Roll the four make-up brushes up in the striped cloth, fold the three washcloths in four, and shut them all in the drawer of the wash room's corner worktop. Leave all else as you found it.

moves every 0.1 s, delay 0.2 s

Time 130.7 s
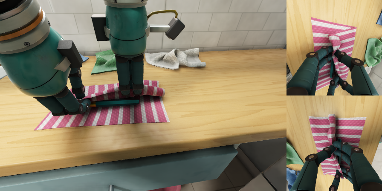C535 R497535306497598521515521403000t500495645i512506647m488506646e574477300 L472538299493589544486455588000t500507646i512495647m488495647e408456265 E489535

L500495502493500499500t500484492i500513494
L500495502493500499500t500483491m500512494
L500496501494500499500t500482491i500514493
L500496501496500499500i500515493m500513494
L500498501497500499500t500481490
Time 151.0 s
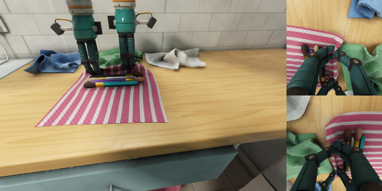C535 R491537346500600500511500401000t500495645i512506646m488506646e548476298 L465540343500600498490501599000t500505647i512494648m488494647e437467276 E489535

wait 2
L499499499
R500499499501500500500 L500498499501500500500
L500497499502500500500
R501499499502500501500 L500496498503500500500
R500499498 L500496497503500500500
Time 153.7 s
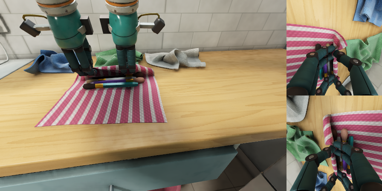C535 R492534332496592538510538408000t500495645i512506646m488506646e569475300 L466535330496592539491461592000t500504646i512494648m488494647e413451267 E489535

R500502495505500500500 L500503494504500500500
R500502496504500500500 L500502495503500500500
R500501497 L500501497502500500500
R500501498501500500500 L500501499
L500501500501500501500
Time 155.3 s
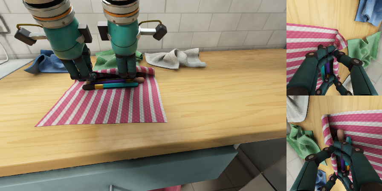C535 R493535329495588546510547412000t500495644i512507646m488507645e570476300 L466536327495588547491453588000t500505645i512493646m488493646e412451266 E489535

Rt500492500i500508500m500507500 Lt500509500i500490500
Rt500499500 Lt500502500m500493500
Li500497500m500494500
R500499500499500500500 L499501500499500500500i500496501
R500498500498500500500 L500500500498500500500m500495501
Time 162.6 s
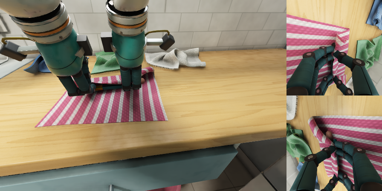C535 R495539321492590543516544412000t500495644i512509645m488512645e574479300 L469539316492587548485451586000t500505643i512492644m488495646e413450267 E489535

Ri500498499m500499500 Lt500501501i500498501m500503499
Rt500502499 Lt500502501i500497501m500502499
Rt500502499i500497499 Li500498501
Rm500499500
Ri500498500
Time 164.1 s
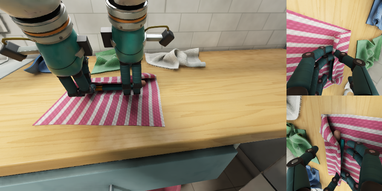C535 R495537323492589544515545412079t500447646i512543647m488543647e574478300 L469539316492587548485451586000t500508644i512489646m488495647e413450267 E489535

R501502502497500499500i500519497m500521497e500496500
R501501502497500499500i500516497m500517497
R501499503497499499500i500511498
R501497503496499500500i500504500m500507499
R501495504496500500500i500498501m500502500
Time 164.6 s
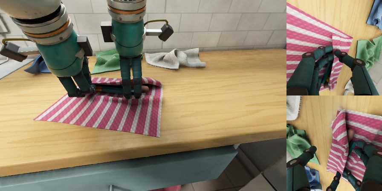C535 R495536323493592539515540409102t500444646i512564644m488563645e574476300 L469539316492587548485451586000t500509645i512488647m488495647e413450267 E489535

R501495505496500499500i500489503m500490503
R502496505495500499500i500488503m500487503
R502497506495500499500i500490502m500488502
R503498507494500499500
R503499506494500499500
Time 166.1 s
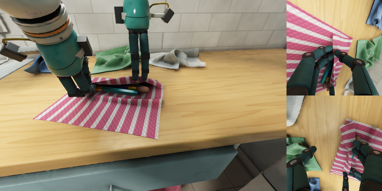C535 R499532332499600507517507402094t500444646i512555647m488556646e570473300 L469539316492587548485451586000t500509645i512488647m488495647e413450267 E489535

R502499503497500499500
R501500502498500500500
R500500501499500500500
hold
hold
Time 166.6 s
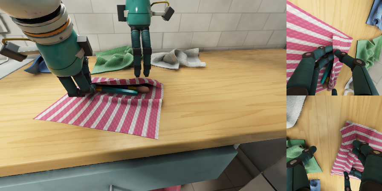C535 R500532334500600500517500402094t500444646i512555647m488556646e568473300 L469539316492587548485451586000t500509645i512488647m488495647e413450266 E489535

Rt500498500i500499500m500498500
R500500498501501500500t500506500i500491500m500489500
R500501495502503500500t500509500i500489500m500487500
R501502493503505500500t500510500i500489500m500487500
R501502491503506500500t500508500i500488500m500488500
R501501490504507500500t500506500i500490500m500495500
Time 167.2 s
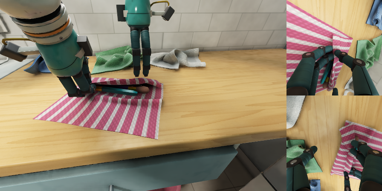C535 R500532333500600502515502401083t500448646i512549647m488547646e568473300 L469539316492587548485451586000t500509645i512488647m488495647e413450266 E489535

R500501489504507500500t500506500i500495500m500495500
R500501488504507500500t500507500i500497500
R501502489505507500500t500500499i500496500m500496500
R501502489505507500500t500509499i500488499m500489499
R500501488504507500500t500503500i500498500m500498500e503497500
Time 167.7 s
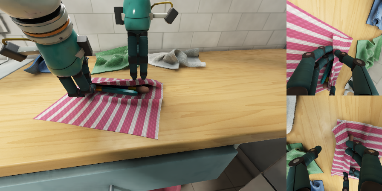C535 R500532327501600509503509400061t500459646i512537647m488537646e572473300 L469539316492587548485451586000t500509645i512488647m488495647e413450266 E489535

R500501489504507500500t500514498i500492498m500492499
R500501489504507500500t500499500i500505500m500505500
R501502489504507499500i500505500
R501503490504506499500m500506501
R500503493503505500500
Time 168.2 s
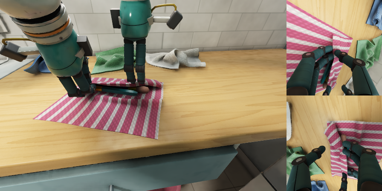C535 R501533321502598518489518402044t500469645i512529646m488529646e574473300 L469539316492587548485451586000t500509645i512488647m488495647e413450267 E489535

R500504495501503500500
R500505497501502500500
R500506499
R500506500
R500505500
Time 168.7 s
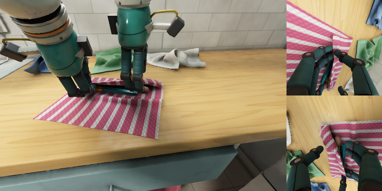C535 R501535318504597522481523404055t500463645i512535646m488535647e574474300 L469539316492587548485451586000t500509645i512488647m488495647e413450267 E489535

R499505500
R499505500
R500505500
hold
hold
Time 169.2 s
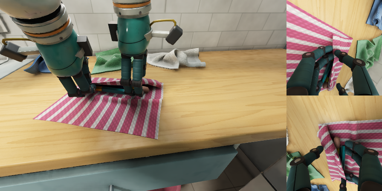C535 R501538318504597522481523404055t500463645i512535646m488536647e573476300 L469539316492587548485451586000t500509645i512488647m488495647e413450267 E489535

hold
R500501500
Rt500504500i500496500m500496500
R500500499501500499500t500512500i500488500m500488500
R500499497503500499500m500488500
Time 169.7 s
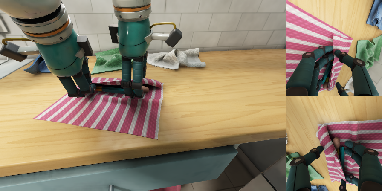C535 R501539318504597522481523404055t500463645i512535646m488535647e574476300 L469539316492587548485451586000t500509645i512488647m488495647e413450267 E489535

R499499496505500499500t500512500i500488500m500500499
R499500497505500499500t500502500i500489500m500504499
R499500497504500499500t500497500i500489500m500505500
R499500497503500500500t500503500i500500499m500495500
R499501496503500500500t500513496i500497497m500487498
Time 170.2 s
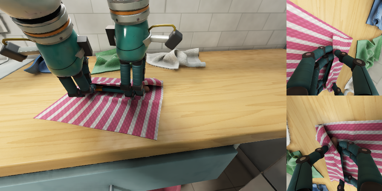C535 R501539316506596528482529406032t500476645i512520646m488530646e573476300 L469539316492587548485451586000t500509645i512488647m488495647e413450267 E489535

R500501496503500499500t500507500i500496500m500494500
R500500497502500499500t500509501i500498502m500490501
R499500497503500499500t500501502i500499502m500490501
R499501496503500499500t500504500i500498500m500489500
R499501496503500500500t500506498i500494498m500496498
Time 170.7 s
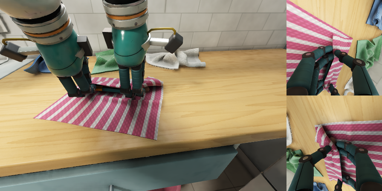C535 R501539315507594534482535408016t500484645i512514647m488520647e572476300 L469539316492587548485451586000t500509645i512488647m488495647e413450267 E489535

R499500497504500500500t500507498i500493498m500499498
R499501497504500499500m500500499
R499501497t500504499m500499500
R499501497t500504499i500497500m500498500
R499501497501500500500t500504498i500496499m500497499
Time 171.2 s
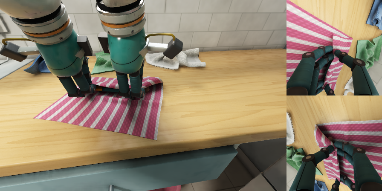C535 R500539313508591540482541410003t500491644i512508645m488514645e570476300 L469539316492587548485451586000t500509645i512488647m488495647e413450267 E489535

R500501497t500504498i500496499m500496499
Rt500505498i500495498m500496499
Rt500504499i500496499
R500500500t500502500i500498500m500500501
Rt500500501m500502501
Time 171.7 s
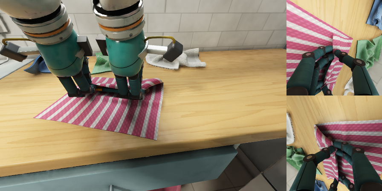C535 R500539311508591541482542411000t500494643i512506645m488510644e569477300 L469539316492587548485451586000t500509645i512488647m488495647e413450267 E489535

Rt500499501i500499500 Lt500501500m500500499
R500498501499500500500t500491502i500508501m500509501 L500498501499501500500t500508501i500492501m500491501
R500497502497500500500t500475503i500524502m500521502 L501496502498502500500t500523502i500479501m500475502
R500496503497500501500t500470501i500527501m500528501 L501495503497502500500t500530500i500474500m500466500
R501496503497500501500t500472500i500527500m500524500 L500496503496502500500t500526499i500477499m500475499
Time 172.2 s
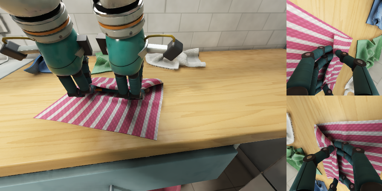C535 R500539312508591540482541410007t500489645i512510646m488515646e569476300 L469539316492588547486452587009t500514646i512484647m488491647e413450266 E489535

R501496503497500500500i500518499 L500496503496502500500m500482498
R500496503497500500500t500492499 L500496502497503500500
R500496502497500501500 L500496502497503501500e503493500
R501496502498500501500 L500496503497502501500
R501497502498500501500 L501498502497501500500
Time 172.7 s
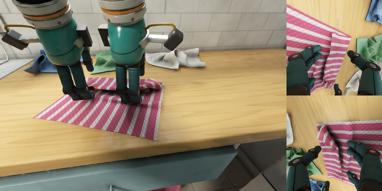C535 R500537313507594534482535408068t500457646i512541647m488542647e570475300 L469537318494591542490458590068t500543645i512458647m488459647e413448266 E489535

L500499501498501500500
R499500502498500500500 L500500502497502500500
R498499503496500500500 L500499503496503500500
R498498504494500501500 L501498504494504500500
R498498505494500502500 L502498505493505500500
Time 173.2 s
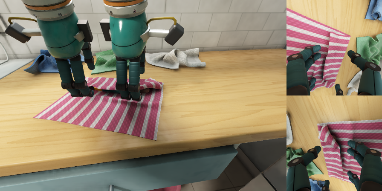C535 R500536314506595530482531407069t500456645i512542647m488542646e572475300 L469536319495593537493463593069t500544645i512458647m488457646e414446266 E489535

R498499505493500502500 L502498506492506500500
R498499506492500502500 L501498505491506500500
R497498507492500501500 L501498505491506500500
R497498506492500501500 L501499506492506500500
R497498506492500502500 L501499506492505500500
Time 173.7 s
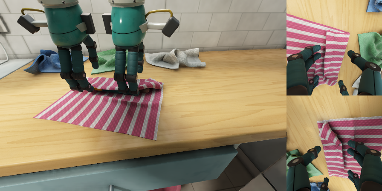C535 R499535317503598517481518403069t500456645i512542647m488542646e572475300 L470535321498597523503477597069t500544645i512458647m488457646e416447267 E489535

R497498506492500502500 L501499505492505501500
R498499505493499502500 L502498505492506500500
R498500504494499502500 L502498506492506500500
R499502503495500501500 L501500505493505501500
R499503503497500500500 L501501504494504500500
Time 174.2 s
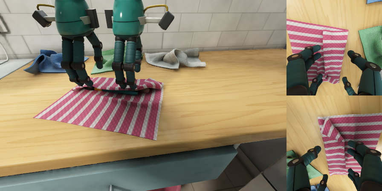C535 R497534319500600503481503402069t500456645i512542647m488542646e570475300 L471534324500600507514493599069t500544645i512458647m488457646e420450270 E489535

R499505502498500500500 L500503503496502500500
R500506500 L500505502498501500500
R500506500 L500506501
R500506500 L500507500
R500507500 L500508500
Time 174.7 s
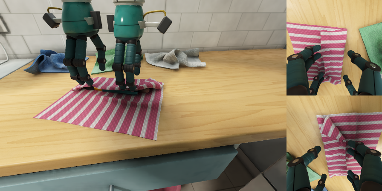C535 R497536320500600498481498402069t500456645i512542647m488542646e569477300 L471535325500600499519501598069t500544645i512458647m488457646e424454272 E489535

R500507500 L500507500
R500506500 L500507500
R500505500 L500507500
R500505500 L500506500
R500504500 L500504500
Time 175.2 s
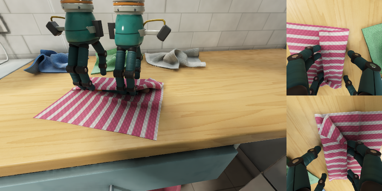C535 R497540320500600498481498402069t500456645i512542647m488542646e569479300 L471539325500600499519501598069t500544645i512458647m488457646e424456273 E489535

hold
L500501500
R500500500
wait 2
R500500501t500509500i500492500m500492500 L500500501t500491500i500508500m500509500
R501500502t500512500i500488500m500488500 L500500502t500488500i500512500m500512500
R501500502t500512500i500488500m500488500 L500500502499500500500t500488500i500512500m500512500
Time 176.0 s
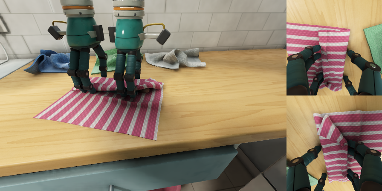C535 R497541320500600498481498402069t500456645i512542647m488542646e569480300 L471541325500600499519501598069t500544645i512458647m488457646e425458273 E489535

R501500502t500504500i500497500m500497500 L500500502t500496500i500503500m500503500
R500500503t500510498i500493499m500493499 L501502502t500493499i500506500m500503500
R500501503t500518495i500486497m500486497 L501503502i500506499m500503499
R500500503t500524493i500481496m500481496 L500502502
L500502502
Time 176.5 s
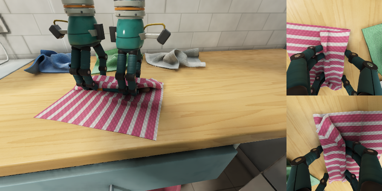C535 R497541321500600498481498402055t500464646i512535647m488536647e569480300 L471540326500600498519502598054t500536646i512464647m488466647e426458273 E489535

R501501503m500481496 L501503503t500494499
R501501503t500517495i500484496m500482496 L501503502
R501503503499501500500t500511498i500487497m500486497 L501504502
Rt500505500i500491498m500489498 Lt500494499
Rt500501501i500495499m500493499
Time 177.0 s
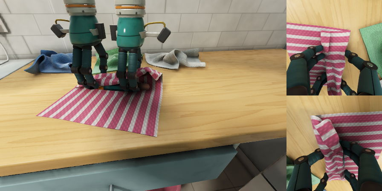C535 R497540322500600498481498402031t500479642i512526645m488529646e568480300 L472540327500600498518502598051t500535645i512465646m488468646e427459274 E489535

Rt500498502i500497500m500496500
R500501501500500500500 L500501501500500500500m500503500
Rt500500501m500495500
L500501501
Rt500503500i500496500
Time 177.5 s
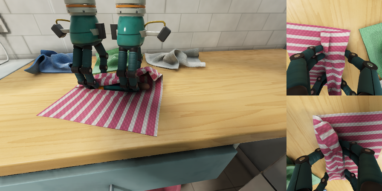C535 R497540323499600497481497402033t500477644i512526646m488528646e568479300 L472540328500600498518502598051t500534645i512465646m488468646e427459274 E489535

hold
Rt500496501i500501501m500498500
Li500506500
Rt500495500
Rt500498500m500497500 Lt500495499
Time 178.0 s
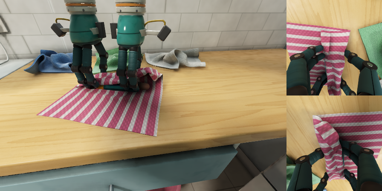C535 R497540323499600497481497402034t500476645i512526646m488528646e568479300 L472540328500600498518502598050t500534645i512465646m488468646e427458274 E489535

Rt500499500
Rm500496500 Li500506499m500502500
R500502501t500494500i500507500m500502500
R500502502t500488500i500513500m500509500 Lt500498500i500504500m500500501
R501503503t500490500i500514500m500510500 L500503500t500502500i500499500m500496500
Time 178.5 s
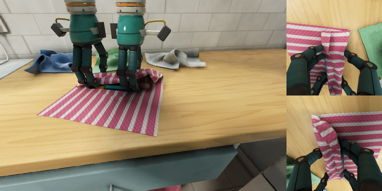C535 R497540323499600497481497402039t500471646i512526647m488528647e568479300 L472540328500600498518502598049t500533645i512465647m488469646e427458274 E489535

R501503503t500496500i500507500m500509500 Lt500505500i500497500m500494500
R501502502i500501500 L500503501m500494500
R500501502i500498500m500501500 L500503501
R500501502m500499500 Li500499500
R500501502m500498500
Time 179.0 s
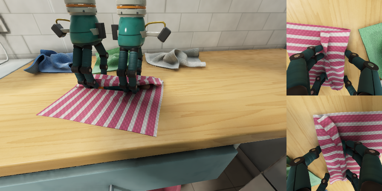C535 R497540324499600497481497402061t500461646i512539647m488539647e568480300 L472540328500600498518502598056t500537645i512463646m488465646e427459274 E489535

R501501502 L500501501
hold
R500501501 L501501500i500501500
hold
hold
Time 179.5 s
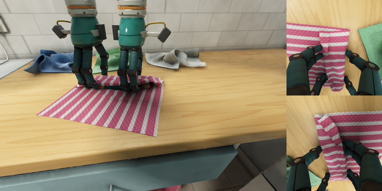C535 R497541325499600497481497402059t500461646i512537647m488538647e568480300 L472541328500600498518502598059t500538645i512462646m488463646e428459274 E489535

Rm500498500
hold
Lt500500501
R500501499
Lt500499501
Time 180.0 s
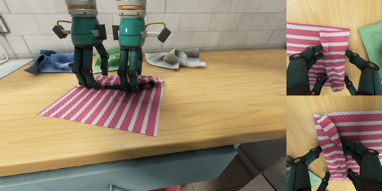C535 R497541325499600497481497402059t500461646i512537647m488537647e568480300 L472541328500600498518502598059t500538645i512463646m488463646e428459274 E489535

hold
R500500500m500499499
Rt500501500 Li500501501
hold
R500499500 L500500500
R500497499502500500500m500499500 L500498499502500500500t500499499i500501500
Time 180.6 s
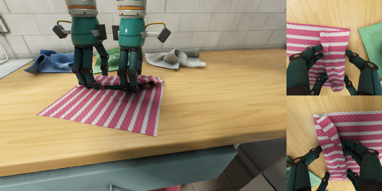C535 R497541325499600497481497402059t500461646i512537647m488537646e568480300 L472541328500600498518502598059t500538646i512463647m488463646e428459274 E489535

R500495499504500499500 L499495499503500499500
R500494499504500499500m500500501 L499494498504500499500
R499494499504500499500 L500494498504501499500
R499494499504500499500 L500494499504501499500t500501500
R500494499504500499500 L500494499504500499500
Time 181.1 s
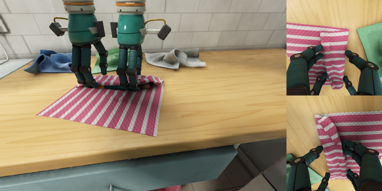C535 R497539324500600502481502402058t500462646i512537647m488536646e569478300 L472539328501600502519498598057t500537645i512463647m488463646e425457273 E489535

R500495499504500499500 L500495499503500499500
L499497499502500500500
R500499499
hold
hold
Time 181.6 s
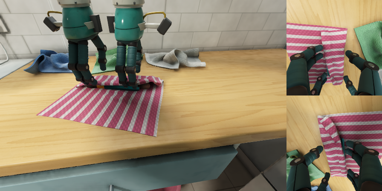C535 R497536324502600509481509402058t500462646i512537647m488537647e569476300 L472536327502600508519491598058t500538645i512463647m488463646e422454271 E489535

Rt500501500i500499500m500499500 Lt500499500i500501499m500501500
Rt500509500i500491500m500491500 Lt500491500i500510499m500509500
R499501500501500500500t500512500i500488500m500488500 L500500500501500500500t500488500i500512499m500512500
R499501499t500512500i500488500m500488500 L500500499t500488500i500512500m500512500
R499500498502500499500t500512500i500487500m500487500 L500500498501500500500t500488500i500511500m500512500
R499500497503500499500t500504499i500496499m500496499 L499501498502500499500t500498500i500501500m500501500
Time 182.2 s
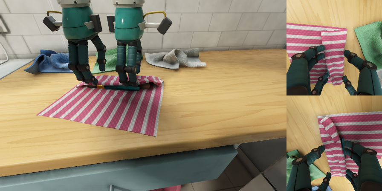C535 R497536324502600509481509402045t500469646i512531647m488530647e569476300 L472536327502600509519491598044t500531645i512470646m488469646e421454271 E489535

R499501496503500500500t500511496i500491497m500491497 L499501498503500499500t500491498i500506499m500506499
R499501496503500500500t500502499i500498499m500498499 L499501497503500499500t500496500i500504500m500505500
R499501496503500499500t500509498i500493499m500493499 L500500496504500499500m500504500
R499500496503500499500t500513496i500489497m500489497 L499500496504500499500i500500501m500501500
R498500497503500499500t500499501i500501501m500501501 L499500497503500499500t500491497i500507498m500506498
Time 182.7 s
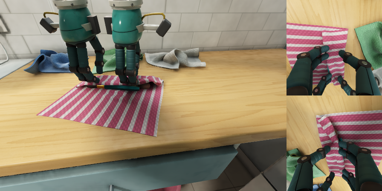C535 R497536322502599514481514403018t500483644i512518645m488518645e569476300 L471537326503599513519486597022t500519645i512480646m488480646e419453270 E489535

R498500497504500499500t500494503i500503502m500504502 L499501497503500500500t500500501i500501500m500501500
R499501496504500499500 L499501497504500500500t500502501m500500501
R499501496503500499500 L499501496504500499500
R499501496503500500500 L499500497503500499500
R498500496503500500500t500499500 L499500497503500499500
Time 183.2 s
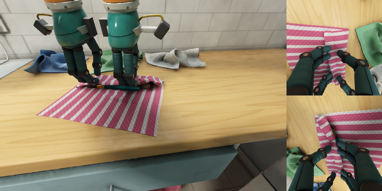C535 R496537320504598521481521404017t500483645i512517646m488517646e568476300 L471537325504598520519479596016t500516645i512484646m488483646e416451268 E489535

R499500496503500499500 L500500497503500499500
R499500497503500499500 L499501497503500500500
R499501497503500499500 L499501497503500500500
R499501497503500499500 L499501497503500499500
R499500498
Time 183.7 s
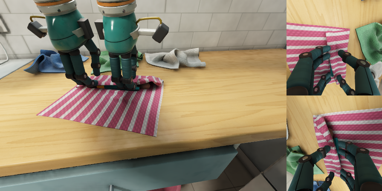C535 R495537319505596526482527405019t500481645i512517647m488517647e568476300 L470537323505596527518473595019t500518646i512483646m488482647e413450266 E489535

R499500499501500500500 L500500499501500500500
R500501499501500500500 L500500500
hold
hold
hold
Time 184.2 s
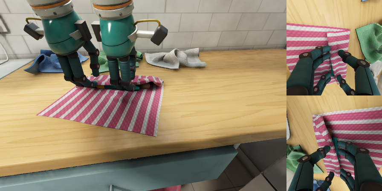C535 R495537318506595530482530406019t500481645i512517647m488517647e567476300 L470537322506595530518470594019t500518646i512483646m488482647e411450266 E489535

Rt500492500i500509500m500509500 Lt500508500i500491500m500492500
R500499501t500483500i500517500m500517500 Lt500517500i500483500m500484500
R500499501499500500500t500477500i500524500m500524500 L500500501499500500500t500524500i500476500m500477500
R501499502498499501500t500481500i500519500m500519500 L501499501498499500500m500482500
R501500503497499501500 L501499502497499501500
R501500504496499500500 L501499503496499501500
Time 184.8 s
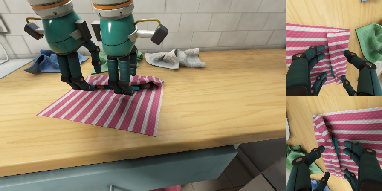C535 R495537318506596529482529406056t500463646i512535647m488536647e567476300 L470537323506596529518471594056t500537646i512464647m488465647e411450266 E489535

R501499503496499500500 L500499503495499501500
R501498503497499501500 L500500503495499501500
R501499504497499501500i500501500 L501500503496499500500
R501499503497499501500 L501499503496498500500
R500499503497499501500 L501499503495498501500
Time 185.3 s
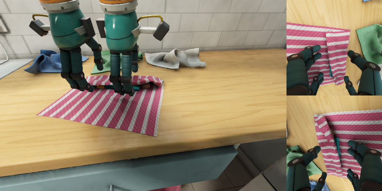C535 R496536320504597523484523404071t500455646i512543647m488543647e568476300 L470537324504598521517479596069t500544646i512458646m488458647e415451268 E489535

R500499503496499500500 L501499503495499501500
R501500503496499500500 L500499503495499501500
R501499504497499501500 L500499503496499501500
R501499504497499501500 L501500503496499501500
R501499503497499500500 L501500503495498501500
